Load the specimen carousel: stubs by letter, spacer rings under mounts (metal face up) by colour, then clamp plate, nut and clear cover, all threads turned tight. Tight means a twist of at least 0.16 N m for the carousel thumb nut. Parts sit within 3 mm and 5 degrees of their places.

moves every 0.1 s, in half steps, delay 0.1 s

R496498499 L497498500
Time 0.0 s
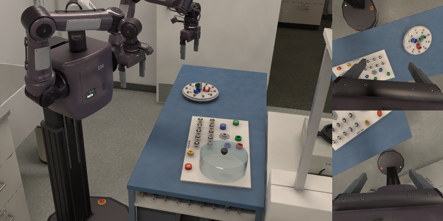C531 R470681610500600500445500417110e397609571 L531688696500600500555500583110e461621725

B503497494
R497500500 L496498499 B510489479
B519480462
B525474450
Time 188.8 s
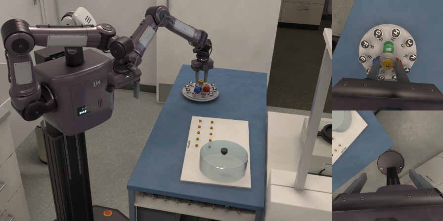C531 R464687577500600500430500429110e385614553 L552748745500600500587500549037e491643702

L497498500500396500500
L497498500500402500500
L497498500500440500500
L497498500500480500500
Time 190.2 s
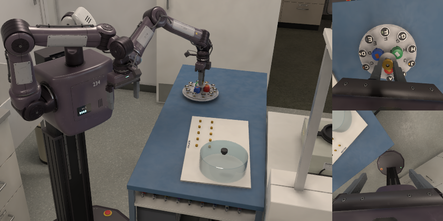C531 R464687577500600500430500429110e385614553 L552748745500600500540500592026e489647706

L497498500500598500500
L497498500500604500500
L497498500501604499500
L497498500501606499500
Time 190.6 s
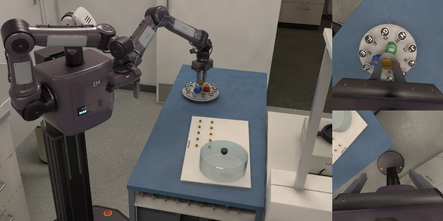C531 R464687577500600500430500429110e385614553 L552748744500600500594500534025e492643701

L497498500500606500500
L497498500500606500500
L497498500500606500500e525496471
L497498500499606499500
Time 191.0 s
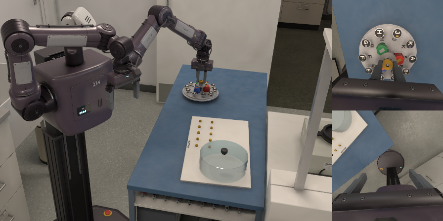C531 R464687577500600500430500429110e385614553 L552748744500600500589500455025e497641695

L497498500499606499500
L497498500500604500500
L497498500500604500500
L497498500499606499500
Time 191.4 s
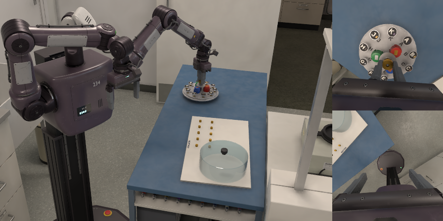C531 R464687577500600500430500429110e385614553 L552748745500600500538500408025e500641691

L497498500500606500500
L497498500500606500500
L499498499500606500500
L499498499500606500500
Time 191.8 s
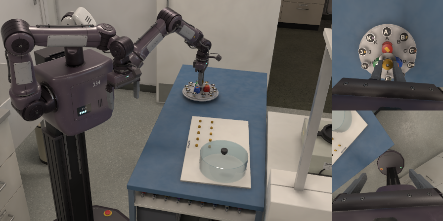C531 R464687577500600500430500429110e384614553 L552748745500600501450500413025e507643686

L499498499500606500500
L499498499500604500500
L499498499500604500500
L499498499500606500500e528532491
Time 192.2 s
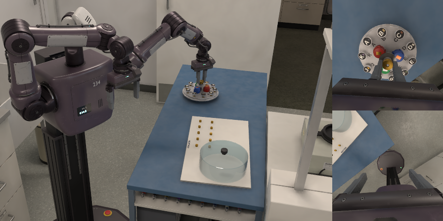C531 R464687577500600500430500429110e384614553 L552749745500600500403500476025e512647683

L499498499500606500500
L497498497500606500500
L497498497500606500500
L496498499500606500500
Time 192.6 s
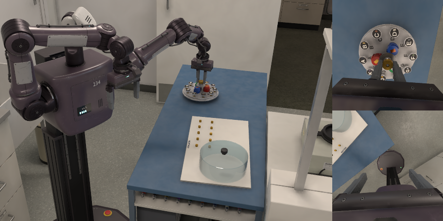C531 R464687578500600500430500429110e384614553 L552749745500600500416500554025e517653680

L496498499500606500500
L496498499500604500500
L496498499500582500500
L496498499500540500500
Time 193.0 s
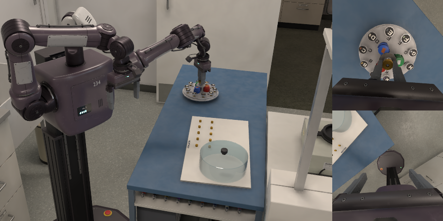C531 R464687577500600500430500429110e384614553 L552749745500600500469500595025e520658679

hold
hold
L496498499500498500512
hold
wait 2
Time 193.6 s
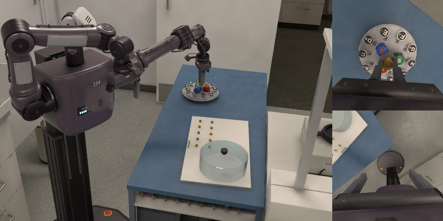C531 R464687577500600500430500429110e384614553 L552749745500600500478500598025e520659679

hold
hold
L499498501500492500500
L497498500500456500500
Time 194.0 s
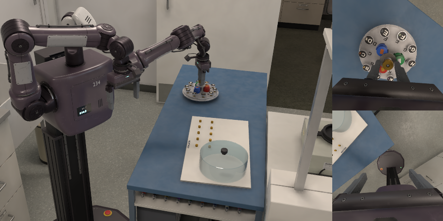C531 R464687577500600500430500429110e384614553 L552749745500600500476500597037e520659679

L497498500500416500500
L497498500500398500500
L497496500500394500500
L496496499500394500500
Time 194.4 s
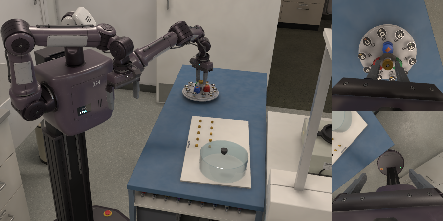C531 R464687577500600500430500429110e384614553 L552749745500600500418500557037e517654681

L497498500500394500500
L497498500500394500500
L499498499500394500500
L496498499500396500500
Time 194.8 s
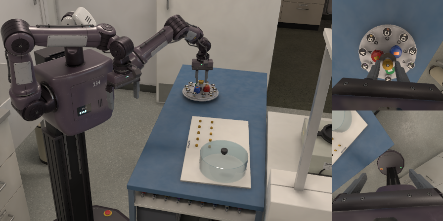C531 R464687577500600500430500429110e385614553 L552749745500600500402500480037e512648683

L497498500503396500500
L497498500503394500500
L497498500500394500500
L497498500500394500500
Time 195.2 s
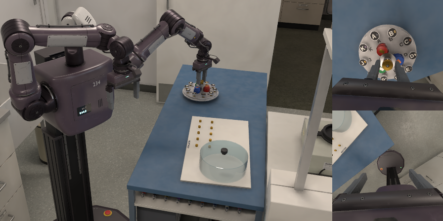C531 R464687577500600500430500429110e385614553 L552749745500600500447500415037e507643686

L497498500500396500500
L497498500501396499500
L497496500501396499500e483496514
L499496499500394500500
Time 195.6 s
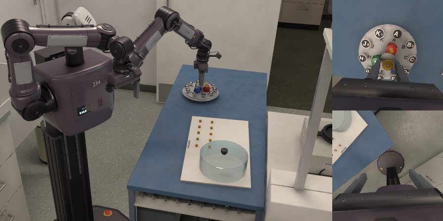C531 R464687577500600500430500429110e385614553 L552749745500600500515500401037e503641689

L497498500500394500500
L497500500500394500500
L497500500500396500500
L497498500500396500500
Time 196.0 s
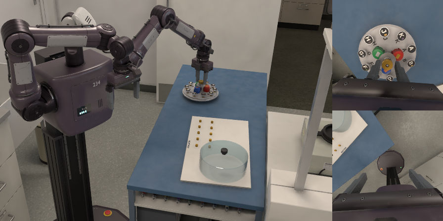C531 R464687577500600500430500429110e384615553 L552749744500600499582500443037e498641694

L497498500500394500500
L497498500501394501500
L497498500501396501500
L499498499500396500500
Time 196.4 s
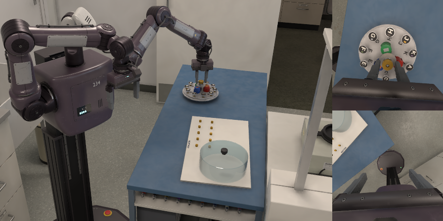C531 R464687577500600500430500429110e384615553 L552749745500600500598500520037e493642699

L497498500500394500500
L497498500500394500500e492516520
L497498500500402500500
L497496500500440500500
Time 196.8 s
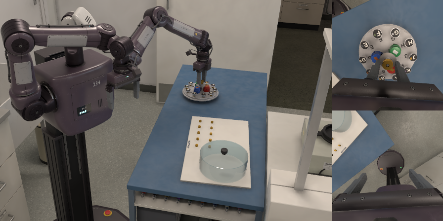C531 R464687577500600500430500429110e385614553 L552749745500600500546500589037e489646706

L497498500500480500500
hold
hold
L496498499500502500463
hold
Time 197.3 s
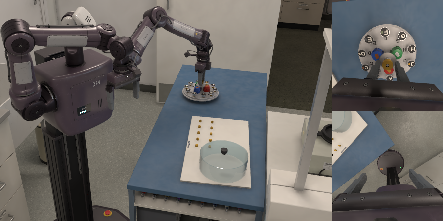C531 R464687577500600500430500429110e385614553 L552749745500600500538500592037e489646706

hold
hold
hold
hold
hold
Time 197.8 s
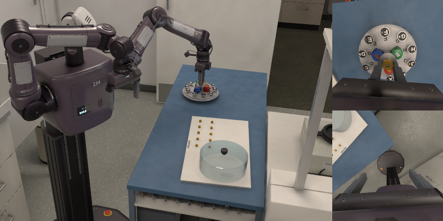C531 R464687577500600500430500429110e385614553 L552749745500600500538500592026e489646706

hold
L497498500500508500500
L497498500500544500500
L497498500500584500500
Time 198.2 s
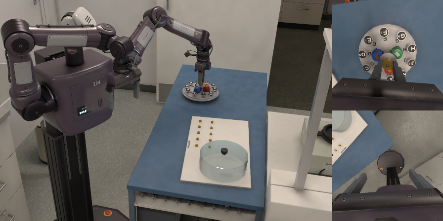C531 R464687577500600500430500429110e385614553 L552749745500600500551500586025e490646705

L497498500500602500500
L497498500500606500500
L497498500500606500500
L497498500500606500500
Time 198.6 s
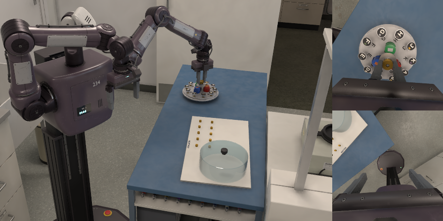C531 R464687577500600500430500429110e385614553 L552749745500600500594500533025e492643701

L497498500500606500500
L497498500500604500500
L497498500500606500500
L497498500500606500500
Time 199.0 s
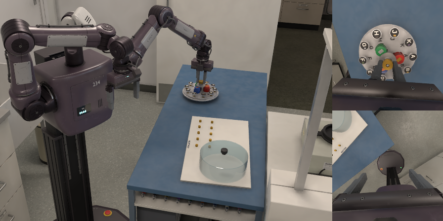C531 R464687577500600500430500429110e385614553 L552749745500600500589500455025e496641696

L497498500500606500500e528504474
L497498500500606500500
L497498500500606500500
L497498500500606500500
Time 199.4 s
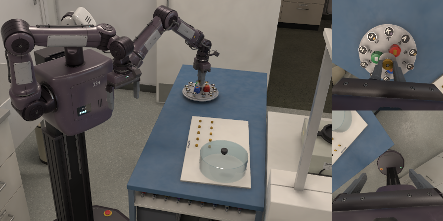C531 R464687577500600500430500429110e385614553 L552749745500600500518500402025e502641689

L497498500500604500500
L497498500500604500500
L497498500500606500500
L497498500500606500500
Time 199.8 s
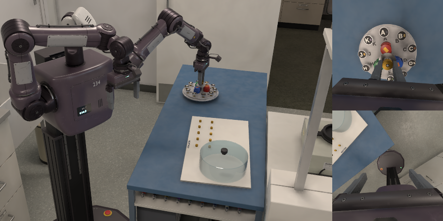C531 R464687577500600500430500429110e385614553 L552749745500600500450500413025e506643686

L499498499500606500500
L497498500500606500500
L497498500500606500500
L497498500500604500500
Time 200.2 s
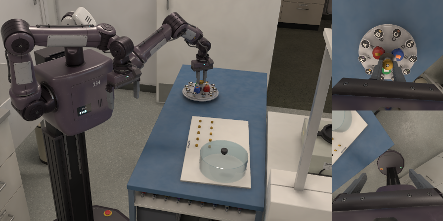C531 R464687577500600500430500429110e384614553 L552749745500600500403500477025e512647683

L497498500500606500500
L497498500500606500500
L497498500500606500500
L497498500500606500500
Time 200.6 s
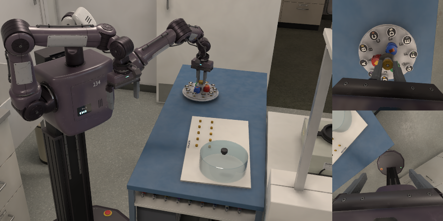C531 R464687577500600500430500429110e384614553 L552749745500600500422500563025e517654680

L496498499500604500500
L496498499500598500500
L496498499500562500500
hold
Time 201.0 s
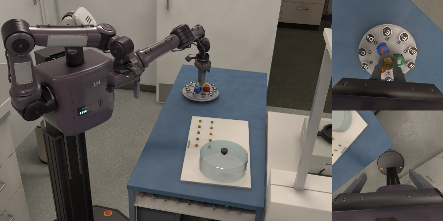C531 R464687577500600500430500429110e384614553 L552749745500600500475500597025e520658679

hold
hold
L497498500500500500512
hold
hold
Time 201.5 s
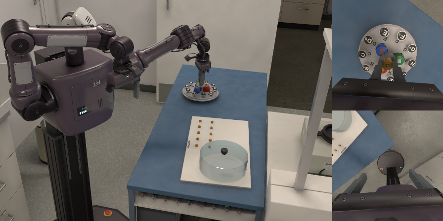C531 R464687577500600500430500429110e384614553 L552749745500600500479500598027e520659679

hold
hold
hold
L496498499500476500500e500502500
L496498499500434500500
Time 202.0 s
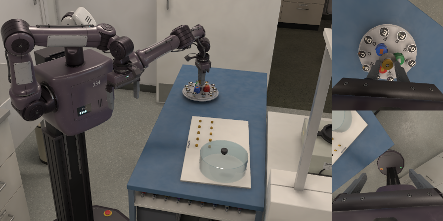C531 R464687577500600500430500429110e384614553 L552749745500600500476500597037e520659679

L497496500500406500500
L497496500500396500500
L497498500500396500500
L496498499500396500500
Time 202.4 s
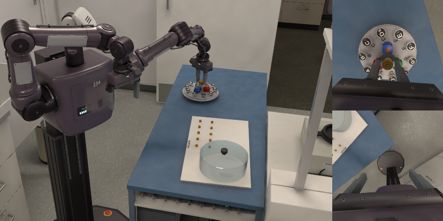C531 R464687577500600500430500429110e384614553 L552749745500600500419500558037e517654681

L497498500501396499500
L497498500501396499500
L499498499500396500500
L496498499500396500500
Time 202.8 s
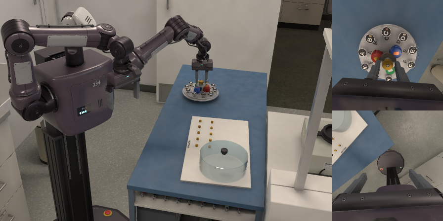C531 R464687577500600500430500429110e384614553 L552749745500600500402500483037e512648683

L497498500500396500500
L499496499500396500500
L497498500500398500500
L497498500500398500500
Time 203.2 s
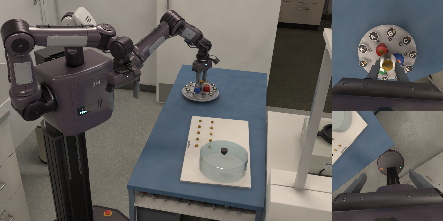C531 R464687577500600500430500429110e384614553 L552749745500600500436500423037e508644685

L497498500500396500500
L497496500500396500500
L497498500501396501500
L499498499501396501500
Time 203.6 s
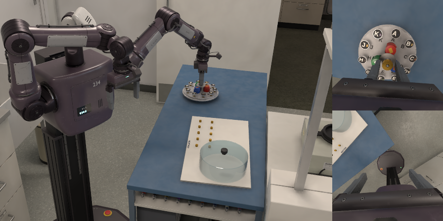C531 R464687577500600500430500429110e384614553 L552749745500600499510499400037e503642690

L497498500501398499500
L497498500501398499500
L497498500500396500500e488506519
L497498500500396500500
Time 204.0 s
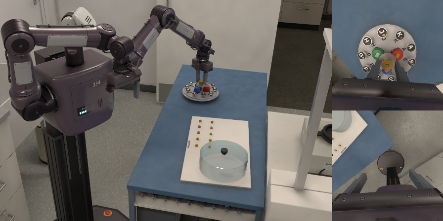C531 R464687577500600500430500429110e385614553 L552749744500600500578500437037e497641694

L497498500500398500500
L497498500500398500500
L497498500500396500500
L497498500500396500500
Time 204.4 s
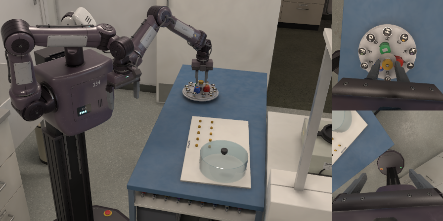C531 R464687577500600500430500429110e384614553 L552749745500600500599500512037e493642699

L497498500500396500500
L497498500500398500500
L497498500500422500500
L497498500500462500500
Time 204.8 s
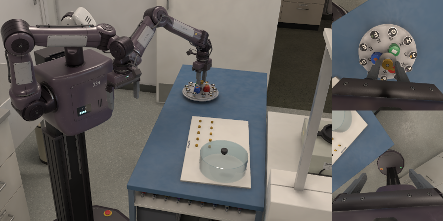C531 R464687577500600500430500429110e384614553 L552749745501600500555500583037e489646706

hold
hold
L497498500500502500463
hold
L497498500500500500500
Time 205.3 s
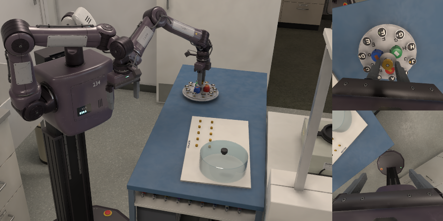C531 R464687577500600500430500429110e384614553 L552749745500600500547500588037e489646706

hold
L497498500
hold
L497498500500508500500
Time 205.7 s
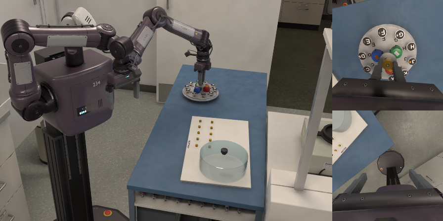C531 R464687577500600500430500429110e384614553 L552749745500600500547500588025e489646706

L497498500500544500500
L497498500500584500500e519486477
L497498500500602500500
L497498500500604500500
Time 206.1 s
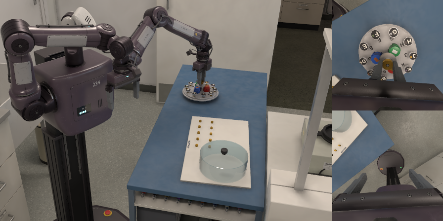C531 R464687577500600500430500429110e385614553 L552749745500600500573500568025e491644704

L497498500500604500500
L497498500500606500500
L497498500500606500500
L497498500500604500500
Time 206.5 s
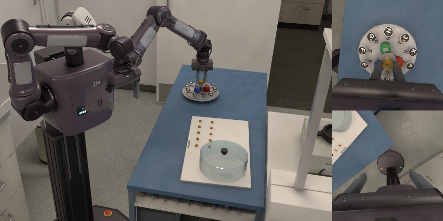C531 R464687577500600500430500429110e385614553 L552749744500600500600500495025e494642698

L497498500500604500500
L497498500500598500500
L497498500500560500500
L497498500500520500500
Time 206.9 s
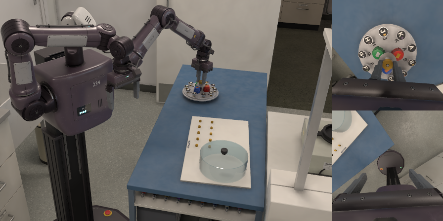C531 R464687577500600500430500429110e385614553 L552749745500600500567500426025e499641693

hold
hold
L499498499500542500500
L499498499500586500500e525508480
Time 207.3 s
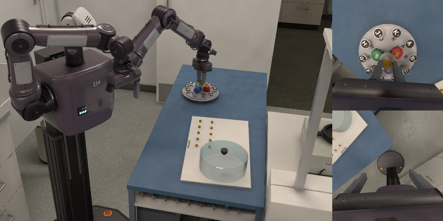C531 R464687577500600500430500429110e385614553 L552749745500600500560500420025e499641693

L499498499500600500500
L499498499500600500500
L499498499499600499500
L497498500499594499500
